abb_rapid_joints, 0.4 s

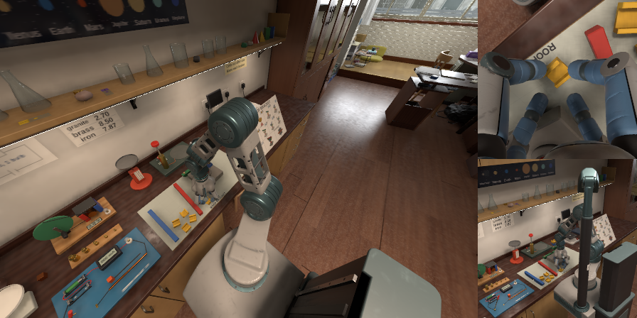R joints 66 -78 15 136 0 30 -2, 396 -95 68, -1 0 -100, 97 25 -1, 42, tips 0 -30 158, 30 0 157, 0 30 157, -30 0 158. Torso joints 565. Base. Camera -4 104 778, 47 -51 -72, -74 -68 0
MoveAbsJ [65.8,-77.9,14.7,135.6,0.1,30.0,-2.3], vmax, fine, tool0;
g_MoveTo 41.9;
Set_thumb [0.0,-30.5,157.6];
Set_index [30.1,0.0,157.3];
Set_middle [0.0,30.5,157.4];
Set_ring [-30.1,0.0,157.8];
Set_torso [564.7];
Set_base [0.0,0.0,0.0];

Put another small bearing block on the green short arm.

MoveAbsJ [65.8,-77.6,15.7,135.6,0.0,28.9,-2.5], vmax, fine, tool0;
g_MoveTo 42.2;
Set_thumb [0.0,-30.1,157.7];
Set_index [29.9,0.0,157.5];
Set_middle [0.0,29.7,157.3];
Set_ring [-30.2,0.0,157.8];
